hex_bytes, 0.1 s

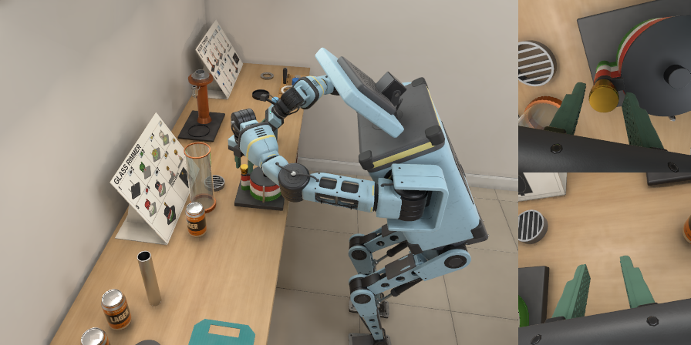R -5 1009 1501, -66 76 0, 1 1 100, 36. L -54 1015 1279, -1 100 1, 84 1 -55, 43. Base. Camera 1146, 0 63 78, 100 0 0

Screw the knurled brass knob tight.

800800800800800800AC68008008008007FD7E39B3800800800
